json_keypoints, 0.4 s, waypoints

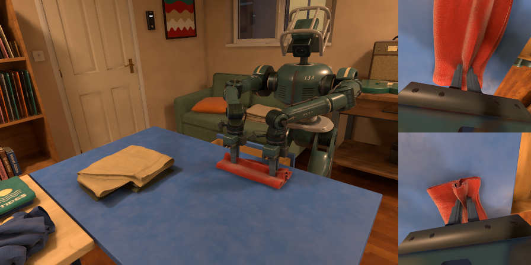R 615 -64 803, 1 0 -100, -100 3 -1, 12. L 621 107 802, 1 0 -100, -100 4 -1, 12. Base. Camera 1421 423 1311, -71 -59 -37, -62 78 -6
{"right": {"points": [613.4, -64.2, 923.4, 631.2, -64.5, 803.7, 599.0, -63.5, 803.2]}, "left": {"points": [620.2, 107.2, 922.4, 604.9, 107.9, 802.3, 636.7, 106.7, 802.5]}, "base": [0.0, 0.0, 0.000]}

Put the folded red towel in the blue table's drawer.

{"right": {"points": [613.4, -64.9, 923.6, 628.1, -65.6, 803.8, 601.1, -64.8, 803.5]}, "left": {"points": [620.7, 108.6, 922.6, 608.2, 109.1, 802.5, 634.4, 108.1, 802.6]}, "base": [-0.2, -0.1, 0.000]}
